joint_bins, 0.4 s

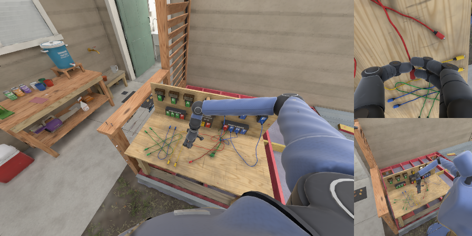R joints 68 48 -94 112 -73 -19 24, 608 -235 83, -1 6 -100, -60 80 5, 0, tips 0 -13 158, 15 4 160, -15 14 159. Torso joints 915. Camera 136 -25 912, 68 -15 -72, -21 -98 0

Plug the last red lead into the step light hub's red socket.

141 103 125 92 129 135 217 0 128 128 128 128 128 128 128 128 128 128
